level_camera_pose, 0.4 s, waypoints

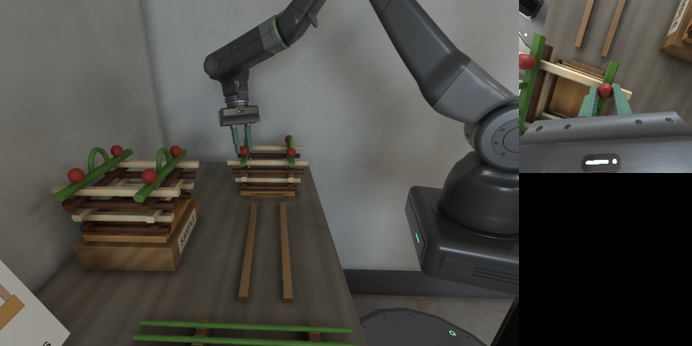R -50 248 744, 12 95 -30, -93 0 -37, 25. Base. Camera 397, -1 40 92, 100 1 0
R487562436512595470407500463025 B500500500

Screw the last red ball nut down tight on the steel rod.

R488562435502600494407500463014
